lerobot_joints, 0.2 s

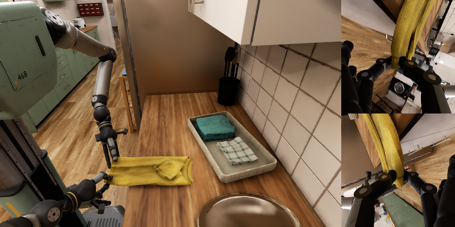R joints 39 61 -124 119 32 -2 -145, 273 -80 934, 40 79 -47, -30 -37 -88, 0, tips 0 -10 146, 23 87 141, 0 8 149, -23 84 143. L joints 37 56 -118 120 27 -8 -144, 272 34 935, 35 -80 -49, 30 -39 87, 0, tips 0 8 146, 23 -78 145, 0 -10 148, -23 -82 144. Torso joints 920. Base. Camera 524 -529 1524, 0 84 -55, 100 -3 -4
{"right_j1.pos": 38.7, "right_j2.pos": 60.9, "right_j3.pos": -124.2, "right_j4.pos": 119.4, "right_j5.pos": 32.4, "right_j6.pos": -1.9, "right_j7.pos": -144.8, "right_grip.pos": 0, "right_thumb_x.pos": 0.0, "right_thumb_y.pos": -9.8, "right_thumb_z.pos": 146.2, "right_index_x.pos": 23.0, "right_index_y.pos": 86.8, "right_index_z.pos": 141.4, "right_middle_x.pos": 0.0, "right_middle_y.pos": 7.8, "right_middle_z.pos": 148.7, "right_ring_x.pos": -23.0, "right_ring_y.pos": 84.0, "right_ring_z.pos": 143.1, "left_j1.pos": 36.5, "left_j2.pos": 56.1, "left_j3.pos": -118.3, "left_j4.pos": 119.9, "left_j5.pos": 26.6, "left_j6.pos": -7.5, "left_j7.pos": -144.3, "left_grip.pos": 0, "left_thumb_x.pos": 0.0, "left_thumb_y.pos": 8.2, "left_thumb_z.pos": 146.1, "left_index_x.pos": 23.0, "left_index_y.pos": -78.2, "left_index_z.pos": 144.8, "left_middle_x.pos": 0.0, "left_middle_y.pos": -10.0, "left_middle_z.pos": 148.0, "left_ring_x.pos": -23.0, "left_ring_y.pos": -81.7, "left_ring_z.pos": 143.9, "t1.pos": 920.4, "forward.pos": 0.0, "left.pos": 0.0, "turn_left.pos": 0.0}

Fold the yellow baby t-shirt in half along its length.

{"right_j1.pos": 41.3, "right_j2.pos": 62.8, "right_j3.pos": -124.8, "right_j4.pos": 121.5, "right_j5.pos": 27.4, "right_j6.pos": -1.4, "right_j7.pos": -141.9, "right_grip.pos": 0, "right_thumb_x.pos": 0.0, "right_thumb_y.pos": 2.8, "right_thumb_z.pos": 140.4, "right_index_x.pos": 23.0, "right_index_y.pos": 86.7, "right_index_z.pos": 141.5, "right_middle_x.pos": 0.0, "right_middle_y.pos": -11.2, "right_middle_z.pos": 139.8, "right_ring_x.pos": -23.0, "right_ring_y.pos": 88.7, "right_ring_z.pos": 139.8, "left_j1.pos": 39.4, "left_j2.pos": 57.3, "left_j3.pos": -119.8, "left_j4.pos": 122.1, "left_j5.pos": 23.2, "left_j6.pos": -8.0, "left_j7.pos": -141.4, "left_grip.pos": 0, "left_thumb_x.pos": 0.0, "left_thumb_y.pos": -4.3, "left_thumb_z.pos": 140.5, "left_index_x.pos": 23.0, "left_index_y.pos": -77.8, "left_index_z.pos": 145.0, "left_middle_x.pos": 0.0, "left_middle_y.pos": 7.7, "left_middle_z.pos": 140.2, "left_ring_x.pos": -23.0, "left_ring_y.pos": -80.8, "left_ring_z.pos": 143.9, "t1.pos": 920.3, "forward.pos": -0.2, "left.pos": 0.0, "turn_left.pos": 0.0}
